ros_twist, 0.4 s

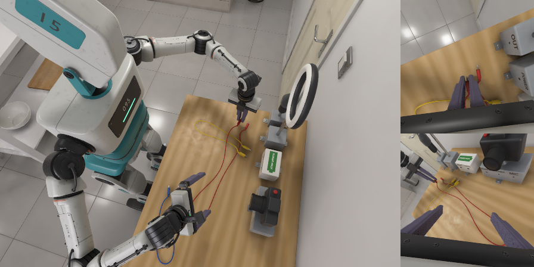R 461 -174 1015, 27 62 -74, 35 -78 -52, 128. L 532 233 908, 4 -1 -100, 97 -25 4, 10. Base. Camera 514 -341 1827, -14 43 -89, 96 27 -2

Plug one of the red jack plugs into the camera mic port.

right_twist: {linear: {x: 0.000, y: 0.000, z: 0.000}, angular: {x: 0.00, y: 0.00, z: 0.00}}
right_gripper: {position: 0.128}
left_twist: {linear: {x: -0.018, y: -0.224, z: 0.032}, angular: {x: -0.24, y: -0.53, z: -0.68}}
left_gripper: {position: 0.000}
cmd_vel: {linear: {x: 0.000, y: 0.000}, angular: {z: 0.000}}
